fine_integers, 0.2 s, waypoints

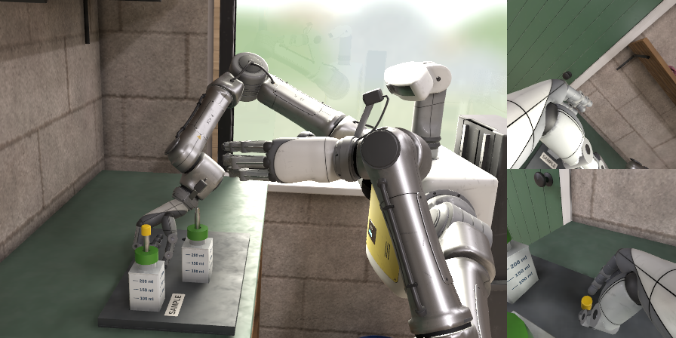R 631 -36 898, 3 48 -88, 100 -6 0, 15, tips 15 28 134, 16 73 135, 7 47 80, -11 43 71. L 432 243 1239, 32 -94 -14, -94 -34 9, 104, tips 9 10 133, 25 -112 135, 7 -113 135, -11 -113 131. Camera 552 1123 1466, -11 -95 -29, -99 11 3
63125,-3642,89805,-20041,-18842,-5095,1531,1488,2835,13447,1624,7254,13519,674,4717,8020,-1070,4334,7102,43220,24314,123910,16043,-10350,12975,10370,877,987,13310,2493,-11248,13484,651,-11252,13532,-1136,-11320,13130

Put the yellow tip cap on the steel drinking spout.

63092,-3628,89628,-20044,-18839,-5107,1515,1552,2976,13447,1589,7304,13522,663,4722,8039,-1071,4365,7118,43215,24301,123933,16044,-10366,12983,10370,877,987,13310,2492,-11248,13484,651,-11251,13532,-1136,-11320,13130
